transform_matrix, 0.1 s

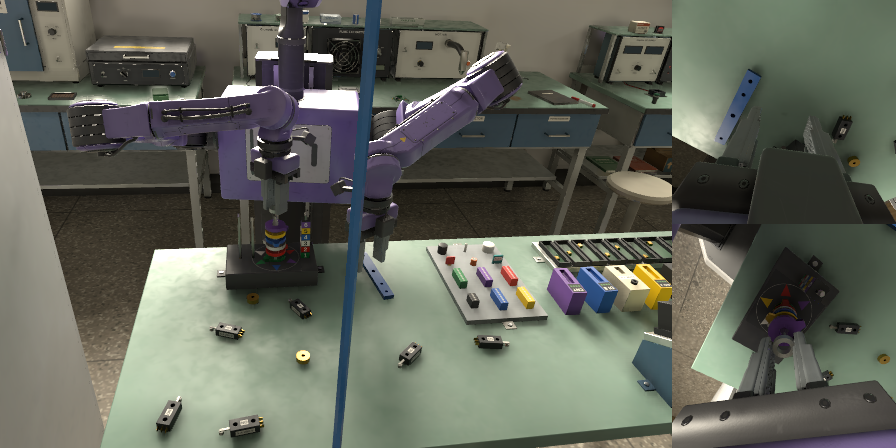R 299 -16 175, 0 0 -100, 60 80 0, 24. L 400 180 113, 0 0 -100, 62 -79 0, 52. Base. Camera 1261 72 698, -86 4 -51, 1 100 5
right matrix: -0.798 0.603 0.000 0.299 0.603 0.798 -0.003 -0.016 -0.001 -0.003 -1.000 0.175; gripper: 0.024
left matrix: 0.786 0.619 0.001 0.400 0.619 -0.786 0.000 0.180 0.001 0.000 -1.000 0.113; gripper: 0.052
base: 0.000 0.000 0.000

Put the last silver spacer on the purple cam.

right matrix: -0.798 0.603 -0.001 0.299 0.603 0.798 -0.003 -0.016 -0.001 -0.003 -1.000 0.159; gripper: 0.000
left matrix: 0.786 0.619 0.000 0.400 0.619 -0.786 0.000 0.180 0.001 0.000 -1.000 0.113
